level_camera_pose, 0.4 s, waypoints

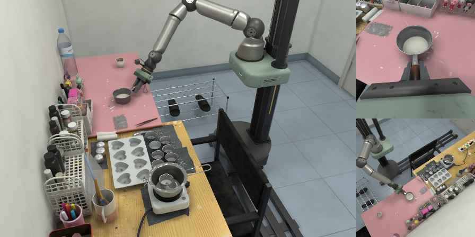R -250 971 1499, -54 71 -46, -64 1 77, 18. Base. Camera 1011, 0 62 79, 100 0 0
R437743625446571454436501577018 B500500500

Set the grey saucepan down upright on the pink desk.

R437744625446571454436501577000
